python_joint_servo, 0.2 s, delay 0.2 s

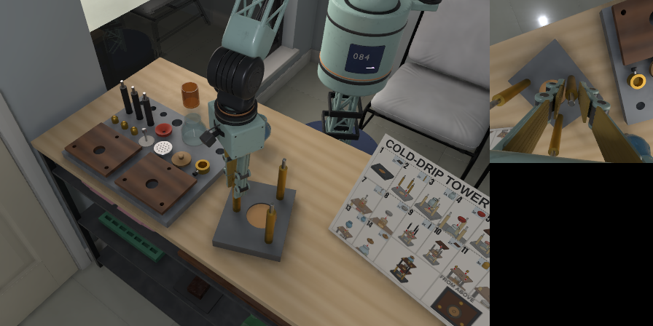R joints 27 52 86 0 42 -150, 818 -406 960, 0 0 -100, -84 -54 0, 29. Torso joints 223. Base. Camera 1480 -336 1774, -67 -5 -74, -8 100 1
arm.servo_j([0.475, 0.902, 1.507, -0.003, 0.731, -2.616])
arm.gripper.move(0.029)
torso.move(0.223)
base.move(0.000, 0.000, 0.000)

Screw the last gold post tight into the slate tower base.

arm.servo_j([0.475, 0.902, 1.507, -0.003, 0.731, -2.618])
arm.gripper.move(0.000)
